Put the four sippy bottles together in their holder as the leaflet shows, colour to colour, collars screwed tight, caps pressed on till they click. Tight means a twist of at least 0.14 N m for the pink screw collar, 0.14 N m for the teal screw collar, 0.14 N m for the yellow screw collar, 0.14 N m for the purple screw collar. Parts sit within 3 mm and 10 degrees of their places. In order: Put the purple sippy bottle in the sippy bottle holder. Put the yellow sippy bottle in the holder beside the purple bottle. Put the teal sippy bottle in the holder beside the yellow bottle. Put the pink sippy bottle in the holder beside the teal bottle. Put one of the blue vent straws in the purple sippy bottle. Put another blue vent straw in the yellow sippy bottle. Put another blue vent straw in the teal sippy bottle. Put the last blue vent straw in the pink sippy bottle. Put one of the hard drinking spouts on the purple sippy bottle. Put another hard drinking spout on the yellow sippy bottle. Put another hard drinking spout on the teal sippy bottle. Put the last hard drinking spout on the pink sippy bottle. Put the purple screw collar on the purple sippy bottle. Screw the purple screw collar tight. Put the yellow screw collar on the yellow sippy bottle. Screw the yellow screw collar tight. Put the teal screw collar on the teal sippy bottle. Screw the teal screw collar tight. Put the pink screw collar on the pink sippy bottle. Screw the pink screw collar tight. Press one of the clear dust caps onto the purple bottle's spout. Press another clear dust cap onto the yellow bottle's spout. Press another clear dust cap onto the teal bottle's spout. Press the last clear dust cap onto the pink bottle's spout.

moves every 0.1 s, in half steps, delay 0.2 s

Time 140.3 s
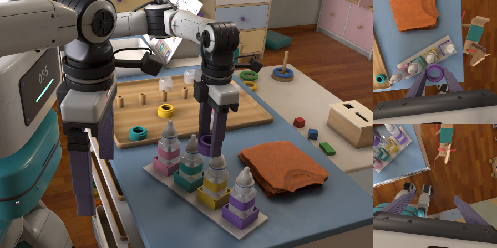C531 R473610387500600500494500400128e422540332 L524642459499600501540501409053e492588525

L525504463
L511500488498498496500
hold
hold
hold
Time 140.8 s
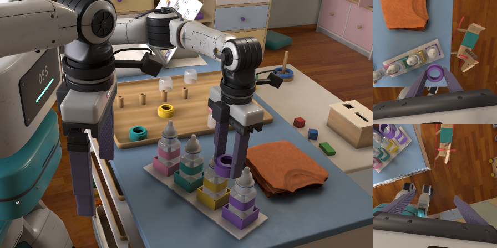C531 R473610387500600500494500400128e422540332 L532643445500600500550500413053e494587508

hold
hold
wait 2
L522502514
L546504527
L557514532
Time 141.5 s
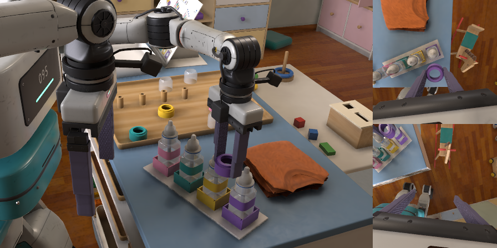C531 R473610387500600500494500400128e422540332 L532643445500600500550500413053e494587509

L554524529
L535534521
L516542509
L504542504
L500536500
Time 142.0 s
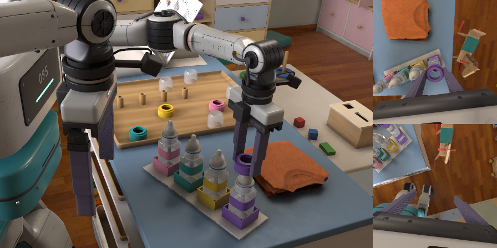C531 R473610387500600500494500400128e422540332 L544648452500600500550500413053e494589507

L499530499
L500522500
L500512500
hold
hold
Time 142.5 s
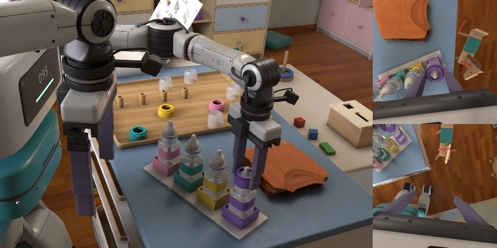C531 R473610387500600500494500400128e422540332 L545657452500600500550500413053e494594508

L500506500
L500512500500508500500
L500510500500544500500
L500502500500582500500
L500502500500600500500
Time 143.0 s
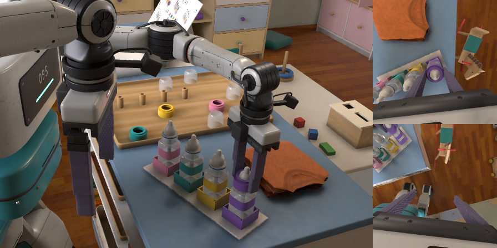C531 R473610387500600500494500400128e422540332 L545659452500600500544500410053e494595508

L500502500500602500500
L500502500500602500500
L500502500500604500500
L500502500500604500500
L500502500500604500500
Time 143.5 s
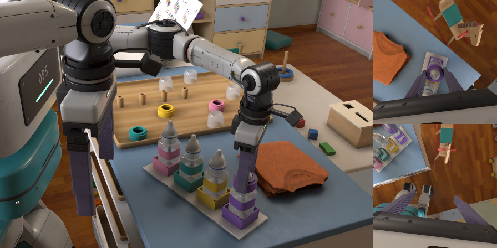C531 R473610387500600500494500400128e422540332 L545659452500600500446500416053e494594508

L500504500500604500500
L500504500500602500500
L500504500500602500500
L500504500500604500500
L500504500500604500500
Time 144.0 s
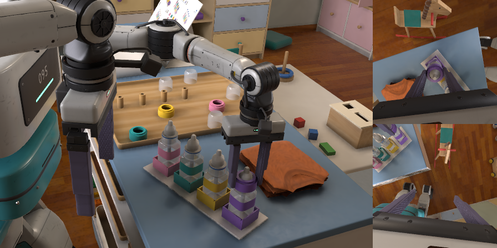C531 R473610387500600500494500400128e422540332 L545659452500600500401500488053e494594508

L500504500500604500500
L500504500500604500500
L500504500500602500500
L500504500500602500500
L500502500500604500500
